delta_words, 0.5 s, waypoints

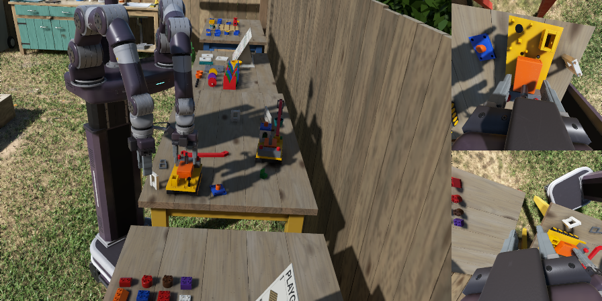R -241 672 1150, 0 100 1, -46 -1 89, 41. L -129 763 1381, 0 100 0, -100 0 8, 63. Base. Camera 1677, 2 46 89, 100 -4 0

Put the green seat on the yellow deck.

R right 0 tipaway 0 L right 11 up 13 near 4 ccw 2 close 19 B500500500
